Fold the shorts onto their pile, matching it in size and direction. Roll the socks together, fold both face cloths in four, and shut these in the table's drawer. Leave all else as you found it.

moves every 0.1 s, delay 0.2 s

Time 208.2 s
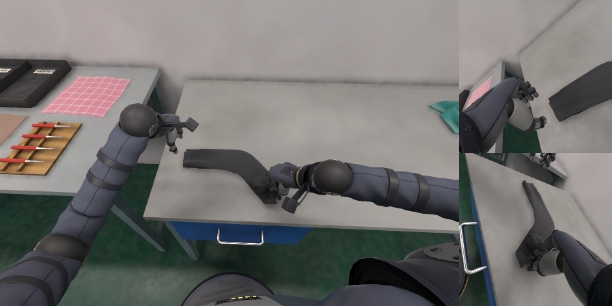C552 R536638321504600496438506578000t515537625i522550626m504551626r487547622l472549609e627581278 L460620354500600503497503400046t515484624i521423625m504422626r488422622l472420610e417613273 E488552

R493488508492500494500
R493490510493500494500
R492494511492500493500
R490497511491500493500
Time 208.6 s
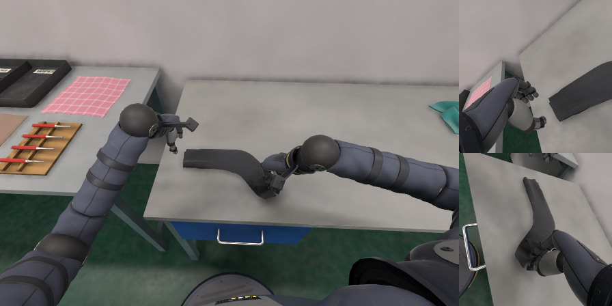C552 R534633324513598483439521577000t515537625i522551626m504551626r487547622l472549609e621585288 L460620354500600503497503400046t515484624i521423625m504422626r488422622l472420610e417613273 E488552

R489499512491500493500
R490500513491499492500
R490500513490499492500
R490501512490500492500
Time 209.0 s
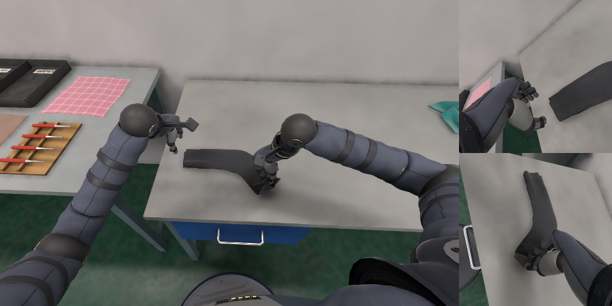C552 R530632328523593470442538572000t515537625i522551626m504551625r487547622l472549609e610590298 L460620354500600503497503400046t515484624i521423625m504422626r488422622l472420610e417613273 E488552

R490503512491500492500
R490505512491500492500
R491508510492500493500
R493510508493500494500
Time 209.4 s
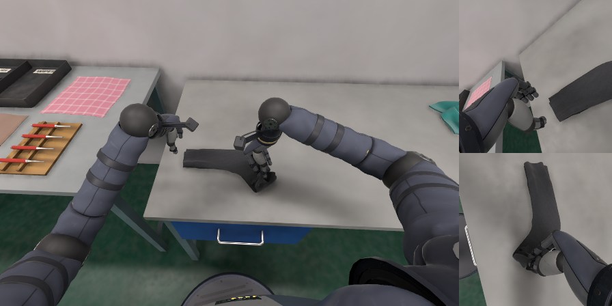C552 R526632334535583457448555565000t515537625i522551626m504551625r487547622l472549609e597592308 L460620354500600503497503400046t515484624i521423625m504422626r488422622l472420610e417613273 E488552

R495509506494500495500
R497506504496500497500
R498503501498500498500
R500501500
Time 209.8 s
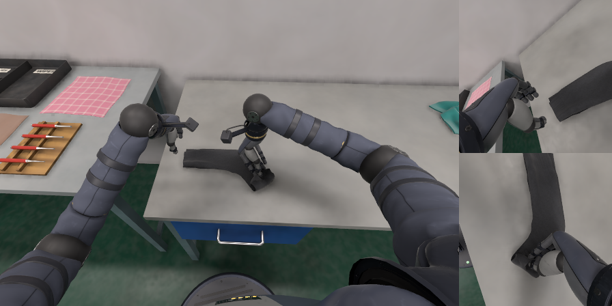C552 R524636337541575448453566558000t515537625i522551626m504551625r487547622l472549609e587593313 L460620354500600503497503400046t515484624i521423625m504422626r488422622l472420610e417613273 E488552

hold
R500500500
hold
hold
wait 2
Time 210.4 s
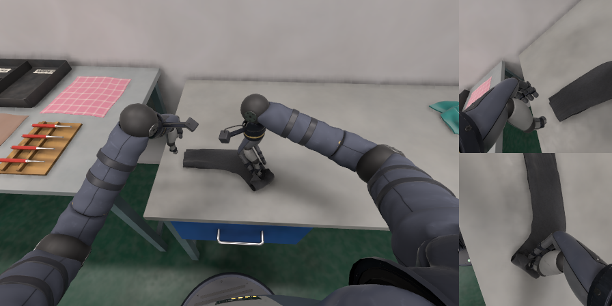C552 R523636337542574447454567558000t515537625i522551626m504551625r487547622l472549609e586593314 L460620354500600503497503400046t515484624i521423625m504422626r488422622l472420610e417613273 E488552

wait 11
R499499501501500501500
R498498502t502513495i498494498m500499499r500505500l499504500
R498497503502500501500t501501498i499507500m500508500r500512501l499510501
R497496504504500503500t500492500i499514501m500514500r500515501l501513500
R495497506506500505500t500489500i499513499m500513500r500510500l500513500
R494498507509500507500i500510499r500508499l501507499
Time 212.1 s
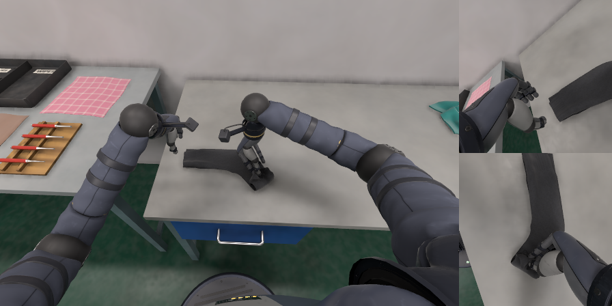C552 R523636337541575448453566558000t515538625i522552626m504552625r487549622l472551609e586593314 L460620354500600503497503400046t515484624i521423625m504422626r488422622l472420610e417613273 E488552

R494499508511500509500t500496500i500503499m500502500l500506500
R494500508512500510500
R494498508513500510500l500502500
R494496508512500510500
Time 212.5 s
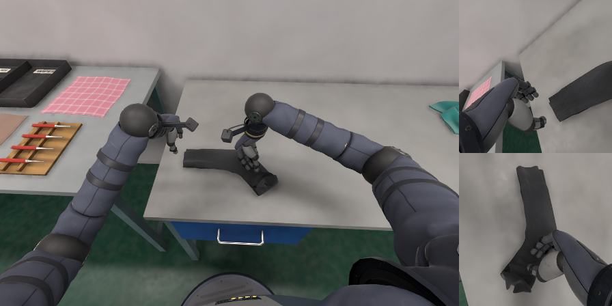C552 R520635341533585459447552566023t515528624i521566625m504566625r487564621l472566609e589593312 L460620354500600503497503400046t515484624i521423625m504422626r488422622l472420610e417613273 E488552

R494491506511501509500
R497486503509501508500
R501481498509500507500
R505480491509500507500
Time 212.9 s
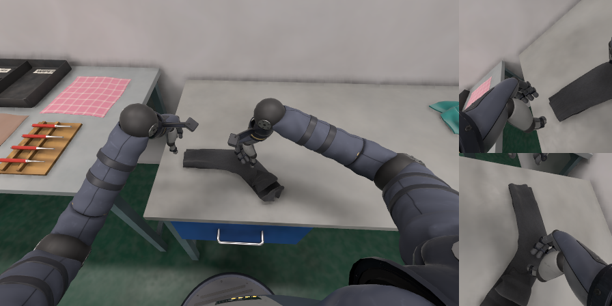C552 R517633345519595476441531574023t515528624i521565625m504565625r487565621l472568609e595594308 L460620354500600503497503400046t515484624i521423625m504422626r488422622l472420610e417613273 E488552

R510483485508500506500
R513487482507500506500
R513494482506500505500
R512499484504500504500e523491482
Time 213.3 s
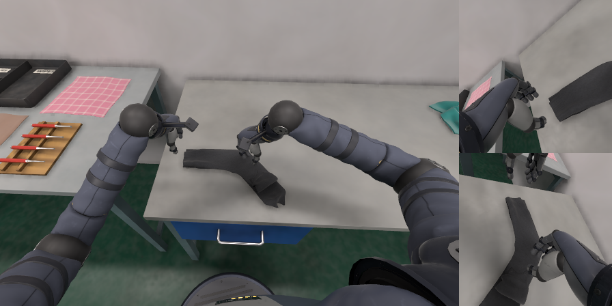C552 R518625342509599489439514578023t515528624i521565625m504565625r487565621l472568609e603592303 L460620354500600503497503400046t515484624i521423625m504422626r488422622l472420610e417613273 E488552

R507500491502500502500
hold
R500500500500500500500
hold
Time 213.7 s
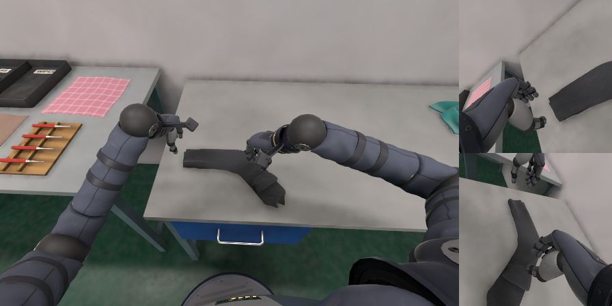C552 R523624337503600496438505578023t515528624i521565625m504565625r487565621l472568609e612589296 L460620354500600503497503400046t515484624i521423625m504422626r488422622l472420610e417613273 E488552

R500500500
Lt515494501i501490500m500496501r500499500
Lt541472493i502468495m500482502r499488501l499497499
Lt552450477i505446481m500450495r498466497l495484495
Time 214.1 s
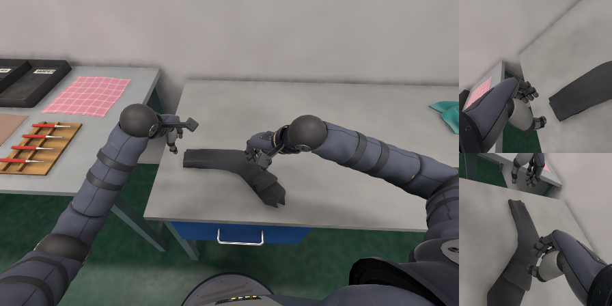C552 R523624336503600496438505578023t515528624i521565625m504565625r487565621l472568609e613589296 L460620354500600503497503400046t516484625i521422625m504422626r488422622l472420610e417613273 E488552

Lt536436460i505452477m500435479r496449487l491472489
Lt503439456m500454481r496450477l490466480
Lt486460471i501490491m500475482l493475482
Lt491483487i500493493m500494495r499492493l498492493
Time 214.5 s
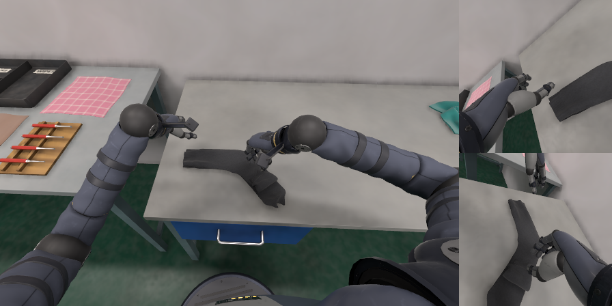C552 R523624336503600496438505578023t515528624i521565625m504565625r487565621l472568609e612589296 L460620354500600503497503400047t573426596i526366607m504363616r484378615l465398602e417613273 E488552

Lt496498500i497506506m500507505r500503502l500498499
Lt497515510i491536524m499541519r501523514l501508507
Lt487529514i491570528m500588503r504572511l505541514
Lt475540507i495579514m502591466r507592476l513573494
